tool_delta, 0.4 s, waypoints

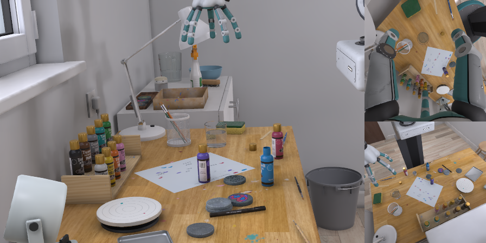R 78 158 1710, 0 100 0, -13 0 -99, 158, tips 0 -90 147, 85 -28 147, 53 73 147, -53 73 147, -85 -28 147. Camera 1268, -2 24 97, 100 6 0

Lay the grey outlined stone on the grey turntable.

R512550525500500504479t500514500i487504500m492489500r508489500l513504500
